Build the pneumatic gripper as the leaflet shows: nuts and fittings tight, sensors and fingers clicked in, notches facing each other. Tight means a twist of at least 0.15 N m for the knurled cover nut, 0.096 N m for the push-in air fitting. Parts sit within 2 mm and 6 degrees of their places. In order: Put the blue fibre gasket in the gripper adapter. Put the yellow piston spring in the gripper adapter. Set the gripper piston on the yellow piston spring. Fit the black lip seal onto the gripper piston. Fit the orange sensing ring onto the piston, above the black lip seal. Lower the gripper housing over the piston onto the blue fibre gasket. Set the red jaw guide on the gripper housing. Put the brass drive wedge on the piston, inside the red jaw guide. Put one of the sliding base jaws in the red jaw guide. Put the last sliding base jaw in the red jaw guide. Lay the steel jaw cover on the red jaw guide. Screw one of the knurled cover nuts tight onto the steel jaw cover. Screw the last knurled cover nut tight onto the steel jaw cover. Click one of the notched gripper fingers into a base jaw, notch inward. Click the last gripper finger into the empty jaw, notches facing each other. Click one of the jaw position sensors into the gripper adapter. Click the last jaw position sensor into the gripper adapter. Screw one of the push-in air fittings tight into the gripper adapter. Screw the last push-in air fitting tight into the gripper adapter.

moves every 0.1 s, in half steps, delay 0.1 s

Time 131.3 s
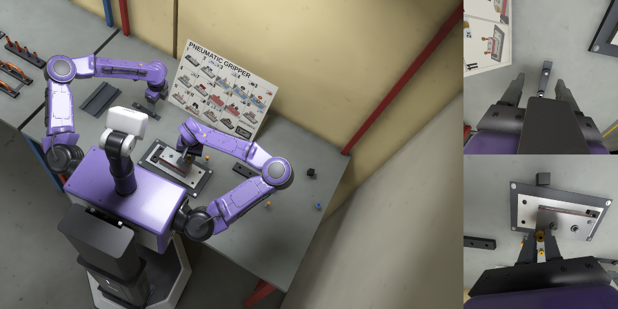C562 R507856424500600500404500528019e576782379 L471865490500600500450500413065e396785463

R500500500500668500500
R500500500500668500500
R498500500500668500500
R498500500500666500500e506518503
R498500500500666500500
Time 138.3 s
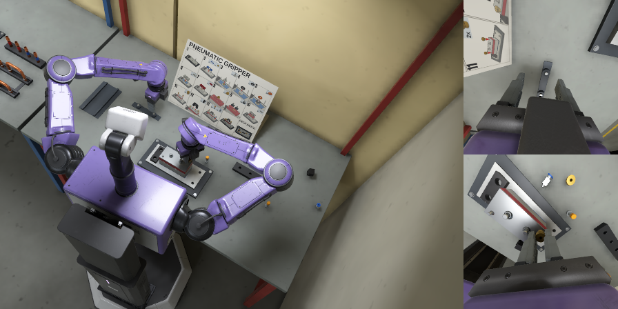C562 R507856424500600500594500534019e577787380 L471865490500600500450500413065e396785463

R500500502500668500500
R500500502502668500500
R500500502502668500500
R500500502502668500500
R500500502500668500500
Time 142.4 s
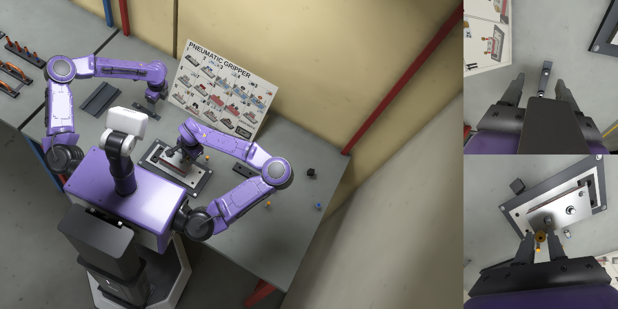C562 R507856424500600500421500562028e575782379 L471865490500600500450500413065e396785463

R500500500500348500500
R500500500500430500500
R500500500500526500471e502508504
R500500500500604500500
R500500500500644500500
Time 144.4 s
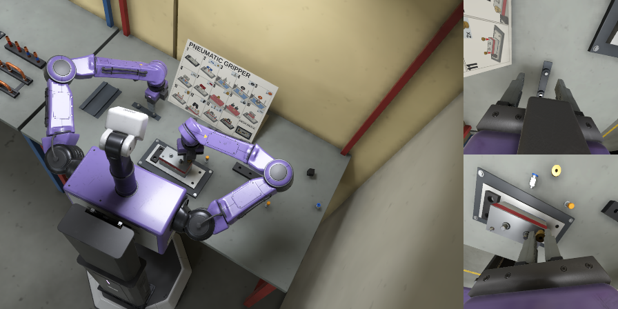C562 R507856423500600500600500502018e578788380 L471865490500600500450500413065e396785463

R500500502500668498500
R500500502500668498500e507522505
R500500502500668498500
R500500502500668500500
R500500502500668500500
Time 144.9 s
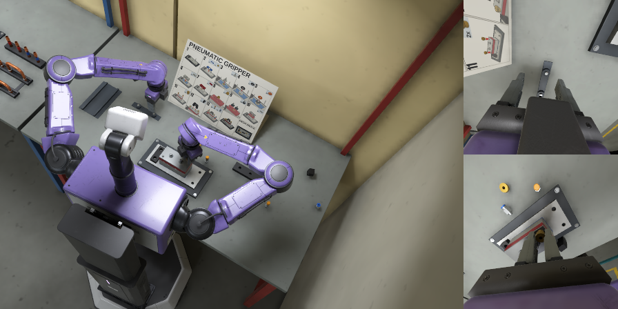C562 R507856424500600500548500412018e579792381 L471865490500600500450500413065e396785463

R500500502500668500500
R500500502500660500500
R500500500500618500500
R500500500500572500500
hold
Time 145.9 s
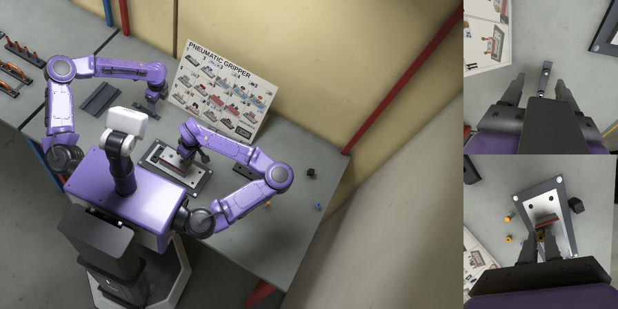C562 R507856424500600500436500423018e579797382 L471865490500600500450500413065e396785463

R500498500500402500500
R500498500500360500500
R500500500500342500500
R500500500500336500500
R500500500500334500500
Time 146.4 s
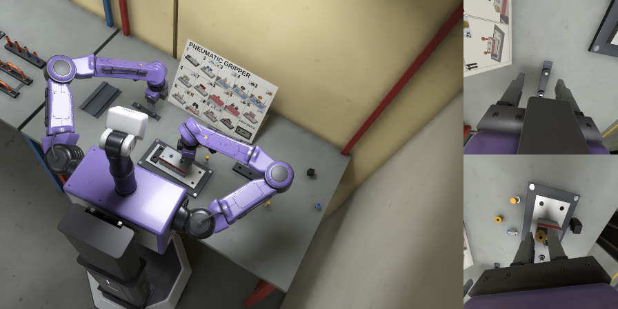C562 R507856424500600500500500400028e579794381 L471865490500600500450500413065e396785463

R500500500500334500500
R500500500500332500500
R500500500500332500500
R500500500500332500500e498486496
R500498500500334500500
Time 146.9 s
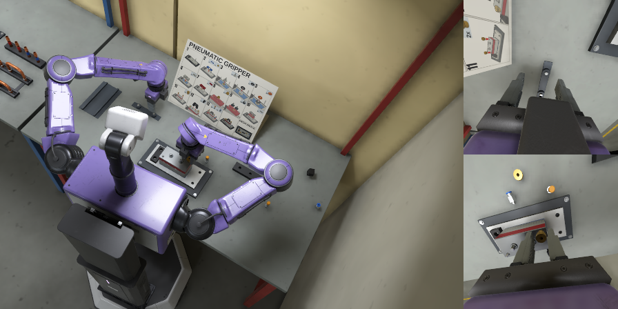C562 R507856424500600500589500454028e578790381 L471865490500600500450500413065e396785463

R500500500500334500500
R500500500500332500500
R500500500500332500500
R500498498500332500500
R500500500500334500500
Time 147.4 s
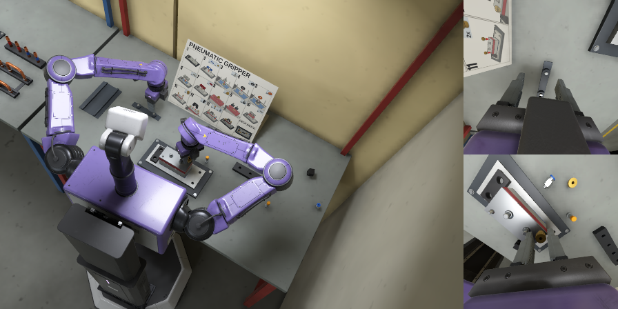C562 R507856424500600500582500558028e577787380 L471865490500600500450500413065e396785463

R500498500500334500500
R500500500498334500500
R500500500498332500500
R500500500498332500500
R500500500500332500500
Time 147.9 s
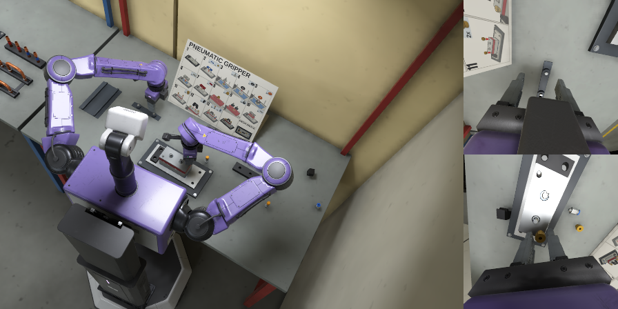C562 R507856424500600500486500599028e576784380 L471865490500600500450500413065e396785463

R500500500500332500500
R500500500500332500500
R500500500500332500500
R500500500498334500500
R500500500500350500500
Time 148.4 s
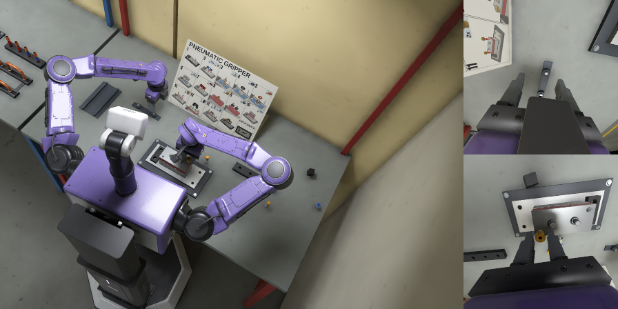C562 R507856424500600500405500533028e575781379 L471865490500600500450500413065e396785463

R500498500500430500500e500502502
R500498500500524500471
R500500498500604500500
R502500500500644500500
R500500500500660500500
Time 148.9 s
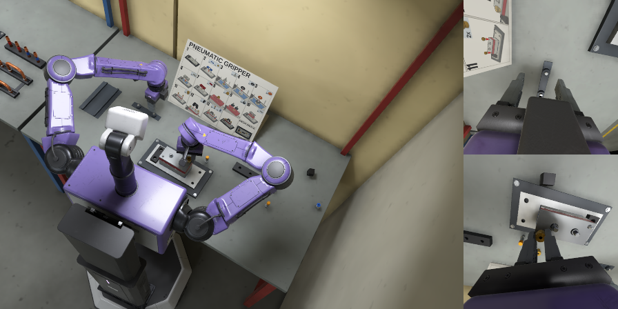C562 R507856424500600500402500518019e575781379 L471865490500600500450500413065e396785463

R500500500500664500500
R500500500500666500500
R498500500500668500500
R498500500500668500500
R498500500500668500500
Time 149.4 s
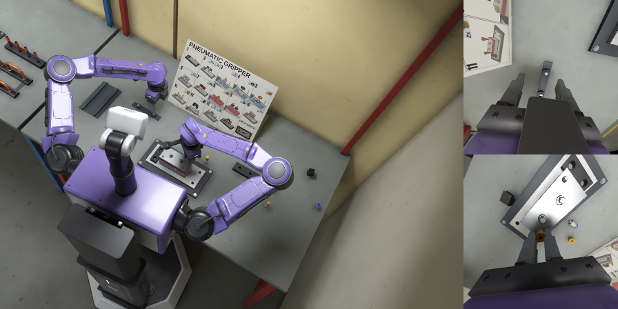C562 R507856424500600500469500595019e576783379 L471865490500600500450500413065e396785463

R498500500500668500500e506518503
R498500500500668500500
R498500502502668500500
R498500502502668500500
R500500502502668500500
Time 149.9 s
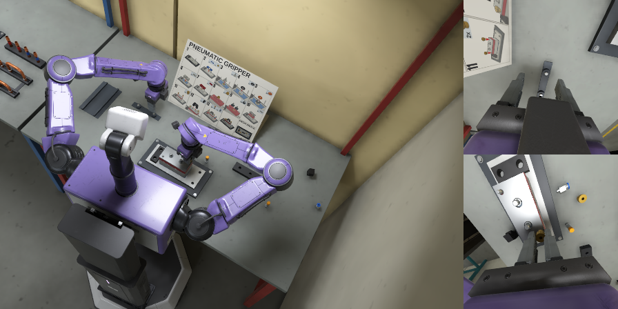C562 R507856424500600499571500571019e577786380 L471865490500600500450500413065e396785463

R500500502502666500500
R500500502502666500500
R500500502500666500500
R500500502500668500500
R500500502500668500500e505524505
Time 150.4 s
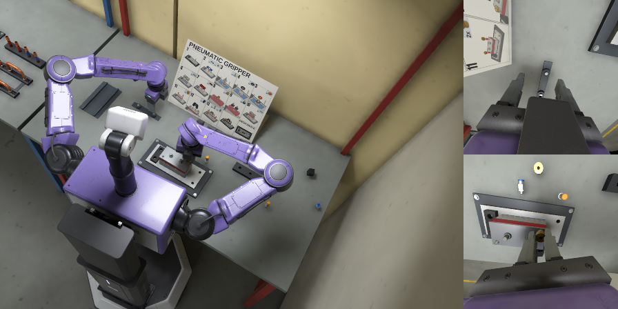C562 R507856424500600500595500470018e578789380 L471865490500600500450500413065e396785463

R500500502500668500500
R500500502500668500500
R500500502500668500500
R500500502500668500500
R500500502500668500500
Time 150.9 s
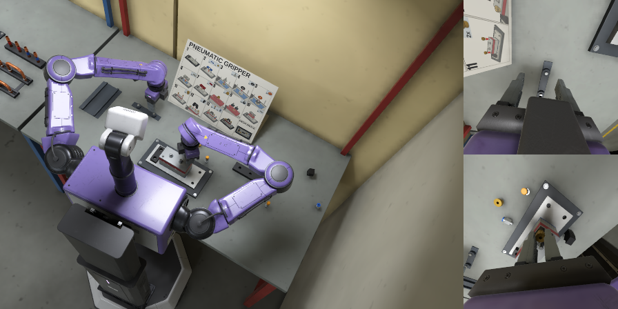C562 R507856424500600500517500401018e579793381 L471865490500600500450500413065e396785463

R500500502500660500500
R500500500500618500500
R500500500500572500500
hold
hold
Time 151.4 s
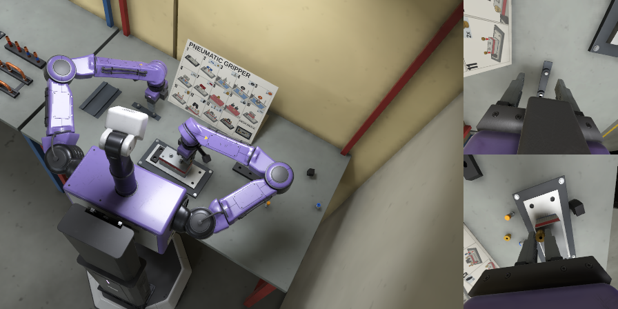C562 R507856424500600500439500421018e579796382 L471865490500600500450500413065e396785463

hold
hold
hold
R500500500500450500510
R500500500500402500500
R500500500500360500500
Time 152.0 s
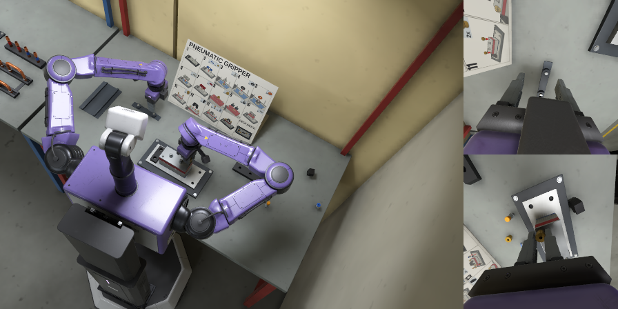C562 R507856424500600500439500421029e579796382 L471865490500600500450500413065e396785463

R500500500500344500500
R500500500500336500500
R500500500500334500500
R500500500500332500500
R500500500500332500500
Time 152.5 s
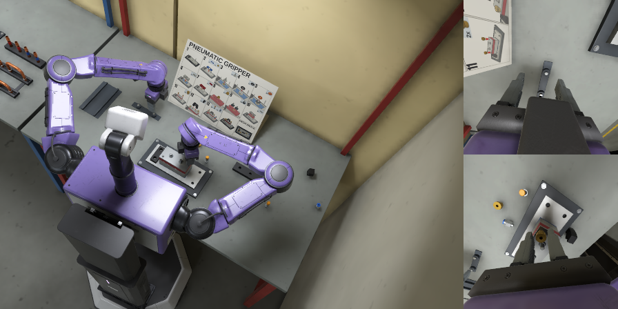C562 R507857424500600500532500405028e579792381 L471865490500600500450500413065e396785463

R500500500500332500500e498484496
R500498500500334500500
R500498500500334500500
R500500500500334500500
R500500500500332500500
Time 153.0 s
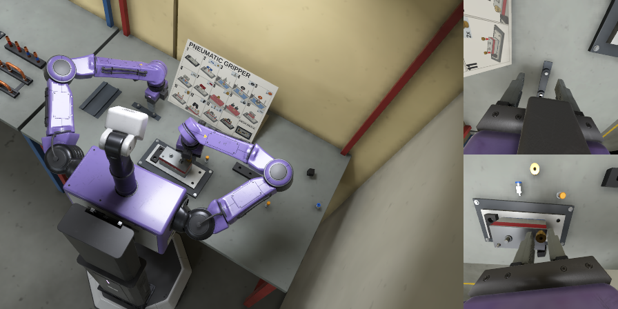C562 R507857424500600500599500485028e578789381 L471865490500600500450500413065e396785463

R500500500500332500500
R500500498500332500500
R500500500500332500500
R500500500500332500500
R500500500498334500500
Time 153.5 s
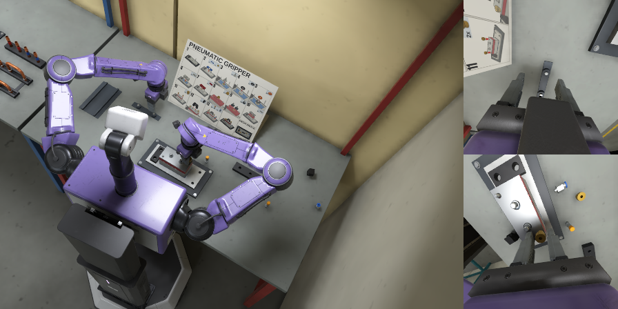C562 R507857424501600500559500581028e577785380 L471865490500600500450500413065e396785463

R500498500498334500500
R500498500498334500500e498494498
R500500500500332500500
R500500500500332500500
R500500500500332500500
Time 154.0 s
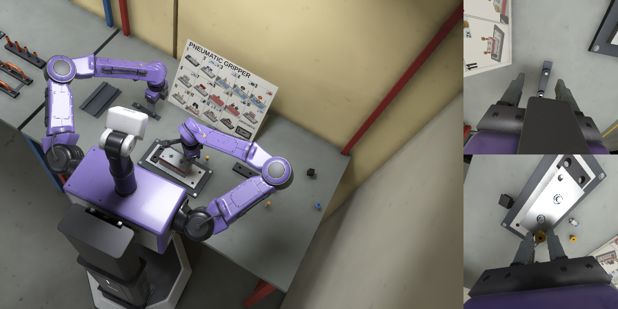C562 R507857424500600500455500589028e576783380 L471865490500600500450500413065e396785463

R500500500500332500500
R500500500498332500500
R500500500498340500500
R500500500500382500500
R500500500500430500500
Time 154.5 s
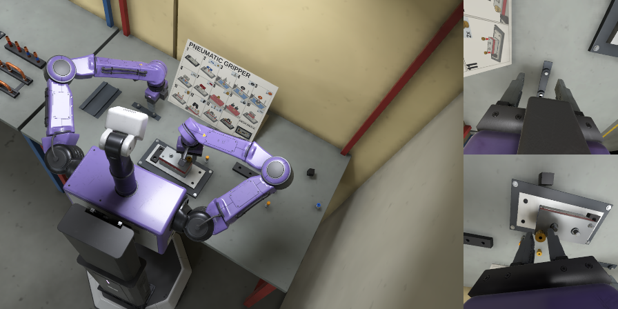C562 R507857424500600500400500501028e575781379 L471865490500600500450500413065e396785463

hold
hold
hold
hold
R500498500500500500471
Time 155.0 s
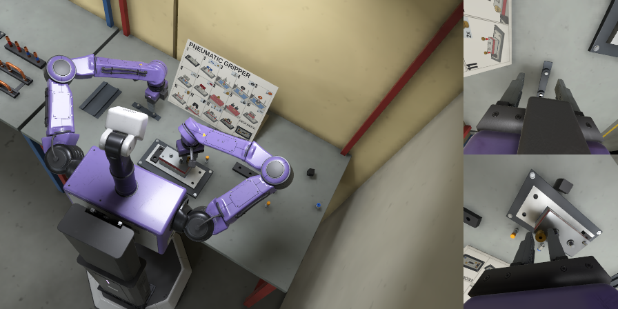C562 R507857424500600500404500471028e575781379 L471865490500600500450500413065e396785463

hold
hold
hold
R500498500500506500500
R500498500500542500500
R500498500500584500500
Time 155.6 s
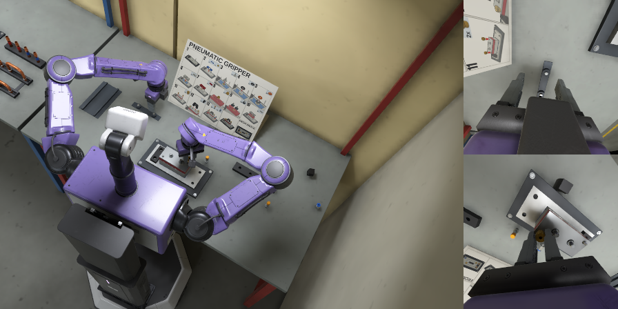C562 R507857424500600500404500472019e575781379 L471865490500600500450500413065e396785463

R500498500500618500500
R500498500500634500500
R500498500500640500500
R500498500500642500500
R500498500500644500500e504514503
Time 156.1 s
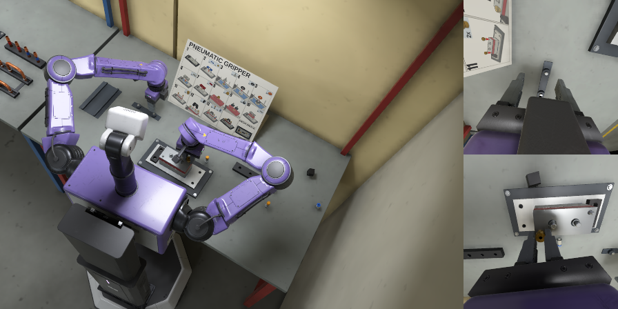C562 R507857424500600500411500546019e575782379 L471865490500600500450500413065e396785463

R498498500500644500500
R498500498500646500500
R498500500500646500500
R498500500500646500500
R498500500500644500500
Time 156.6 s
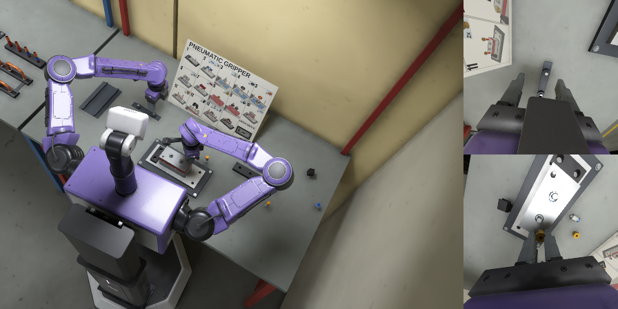C562 R507857424500600500486500599018e576784380 L471865490500600500450500413065e396785463

R498500500500644500500
R498500500500644498500
R498500502500646498500
R498500502500646500500
R498500502502646500500e506518503
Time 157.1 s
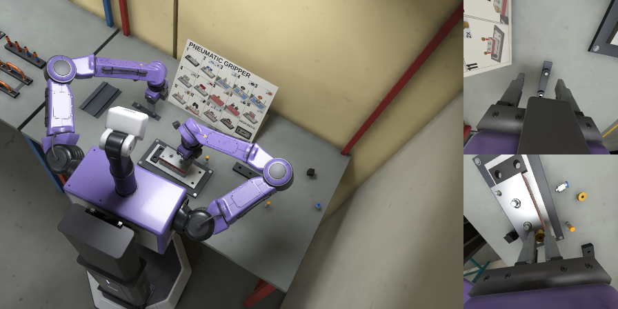C562 R507857423500600499572500569018e577785380 L471865490500600500450500413065e396785463

R498500502502644500500
R498500502502644500500
R499500504502642500500
R501500504502634500500
R501500504500622500500
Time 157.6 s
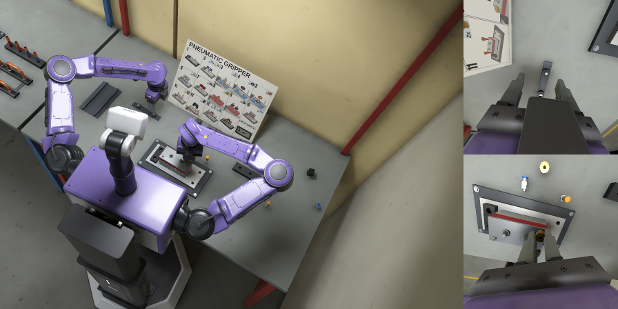C562 R507857423500600500598500482018e578789381 L471865490500600500450500413065e396785463

R501500504500612500500
R501498504500606500500
R500498502500604500500
R500498502500602498500
R500498502500584498500
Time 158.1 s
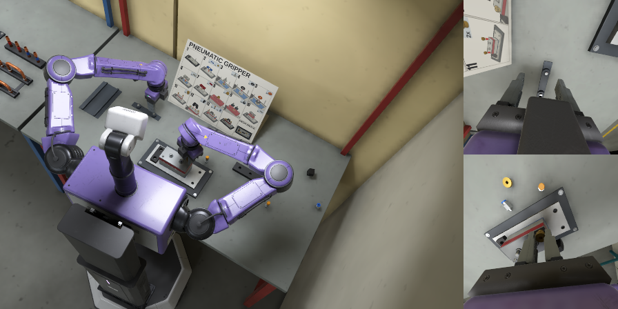C562 R507857424500600500562500421018e578791381 L471865490500600500450500413065e396785463

R500500500500488500500
hold
hold
hold
hold
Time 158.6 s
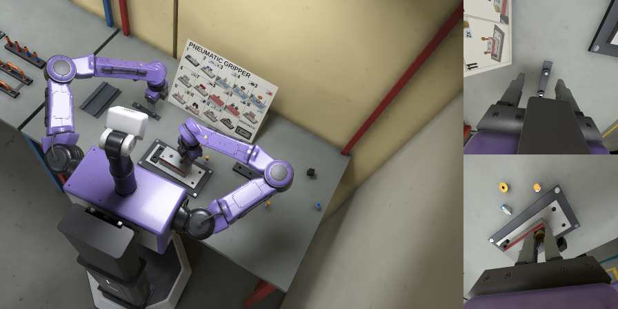C562 R507857424500600499559500419018e578791381 L471865490500600500450500413065e396785463

R500500500500510500500
R500500500500522500500
R500500500500524500500
R500500500500518500500
hold
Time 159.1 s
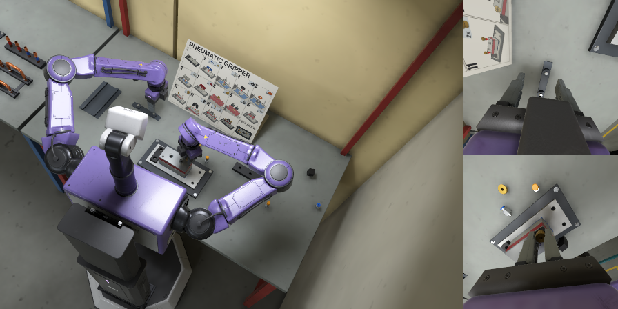C562 R507857424500600499553500415018e578791381 L471865490500600500450500413065e396785463

hold
hold
hold
R500500500500502500511
hold
hold
